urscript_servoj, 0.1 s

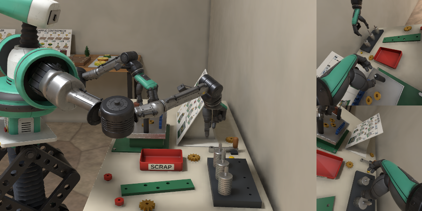R joints 58 68 -41 79 96 -69 -38, 554 -412 193, 0 1 -100, 78 63 1, 66, tips 15 6 125, 23 87 125, 7 87 125, -10 40 66, -22 39 60. L joints 63 15 -53 97 62 -79 -1, 472 -87 203, -4 -3 -100, -41 91 -1, 33, tips 15 -23 125, 23 -71 125, 6 -71 125, -10 -40 66, -21 -39 60. Torso joints 265. Base. Camera -229 -1325 692, 50 81 -33, 85 -52 0
servoj([1.0086, 1.1812, -0.7235, 1.3716, 1.6817, -1.2016, -0.6549]) # right
rq_move(81) # right
set_thumb([0.015, 0.006, 0.125]) # right
set_index([0.023, 0.087, 0.125]) # right
set_middle([0.007, 0.087, 0.125]) # right
set_ring([-0.010, 0.040, 0.066]) # right
set_little([-0.022, 0.039, 0.060]) # right
servoj([1.1047, 0.2705, -0.9304, 1.6858, 1.0855, -1.3777, -0.0248]) # left
rq_move(168) # left
set_thumb([0.015, -0.023, 0.125]) # left
set_index([0.023, -0.071, 0.125]) # left
set_middle([0.006, -0.071, 0.125]) # left
set_ring([-0.010, -0.040, 0.066]) # left
set_little([-0.021, -0.039, 0.060]) # left
set_torso([0.265])
set_base([0.000, 0.000, 0.0000])

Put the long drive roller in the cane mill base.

servoj([1.1121, 1.1046, -0.7420, 1.0605, 1.7616, -1.3726, -1.0318]) # right
rq_move(80) # right
set_thumb([0.015, 0.007, 0.124]) # right
set_little([-0.021, 0.039, 0.060]) # right
servoj([1.1081, 0.2704, -0.9283, 1.6871, 1.0874, -1.3808, -0.0236]) # left
rq_move(167) # left
set_ring([-0.010, -0.041, 0.066]) # left
set_little([-0.021, -0.040, 0.059]) # left
set_torso([0.263])
set_base([0.000, 0.000, -0.0002])
